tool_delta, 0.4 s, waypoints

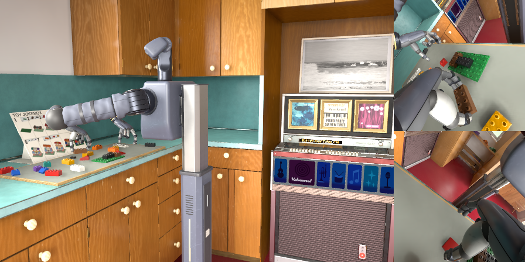R -405 332 2010, 0 100 -1, 93 0 -37, 85, tips 15 -3 124, 24 97 125, 7 97 125, -10 40 65, -22 39 56. L -610 334 1807, -1 100 1, -84 -1 -54, 58, tips 15 -8 124, 24 -81 125, 6 -81 125, -10 -43 56, -22 -42 51. Base. Camera 413, 0 13 99, 100 1 0

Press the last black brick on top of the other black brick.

R617504504500500494501t500499500i500500500m500501500r500500500l500500502 L530458497501500552485t501473496i499513498m500514497r500500500l500500500 B500500500
